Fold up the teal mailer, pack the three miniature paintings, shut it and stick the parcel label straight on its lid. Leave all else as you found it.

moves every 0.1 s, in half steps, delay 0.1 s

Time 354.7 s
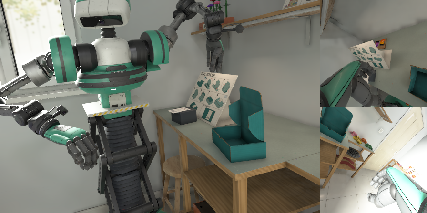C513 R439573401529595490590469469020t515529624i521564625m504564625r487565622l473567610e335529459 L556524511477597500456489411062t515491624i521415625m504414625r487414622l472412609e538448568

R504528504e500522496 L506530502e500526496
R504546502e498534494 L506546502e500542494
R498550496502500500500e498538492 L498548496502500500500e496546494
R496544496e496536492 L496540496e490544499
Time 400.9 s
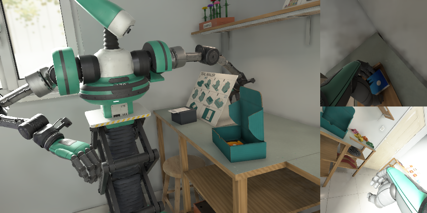C513 R441584401529595490590469469020t515529624i521564625m504564625r487565622l473567610e335539458 L613600636500600500535500406062t515492625i521415625m504416625r488414621l472412609e560511569

hold
Lt500498500i500503500m501502501r500503500l500503500
Lt500492500i500505500m500504501r500505500l500505500
Lt500490500m500505500r500505500l500505500
Lt500496500i500505500m500505500r500505500l500505500
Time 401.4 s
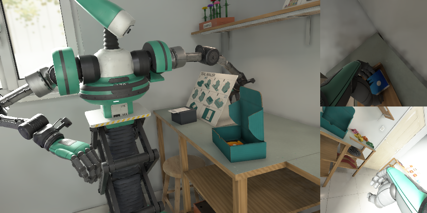C513 R441584401529595490590469469020t515529624i521564625m504564625r487565622l473567610e335539458 L613600636500600500535501406056t515489625i521418625m504419625r488418621l472416609e560511569

Lt500501500i500501500m500501500r500505500l500504500
Lt500494500i500503500m500501500r500505500l500504500
Lt500486498i500506499m500502499
Lt501481497i500509499m500504499r500502500
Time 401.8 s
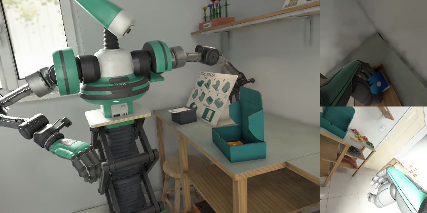C513 R441584402529595490590469469020t515529624i521564625m504564625r487565622l473567610e335539458 L613600636500600500535500406054t515489625i521419625m504420625r488422621l472422609e560511569

L500504498
L500496498t500482497i500511499m500506499l500502500
L500488498t500483498
L498476500
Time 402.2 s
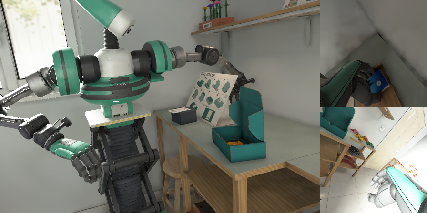C513 R441584402529595490590469469020t515529624i521564625m504564625r487565622l473567610e335539458 L613600636500600500535500406051t516486624i521420625m504420625r488422622l472423609e560510569

L498466498
L498456494
L498456490
L498470492r500502500
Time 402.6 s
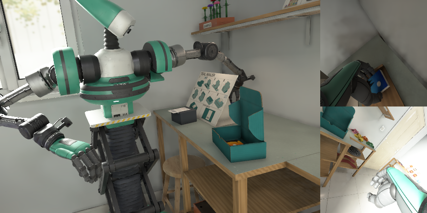C513 R441584402529595490590470469020t515529624i521564625m504564625r487565622l473567610e335539458 L613593635500600500535500406050t515486624i522420625m504422625r488424621l472424609e558501572

hold
L500498500
Li499512499r500502500
hold
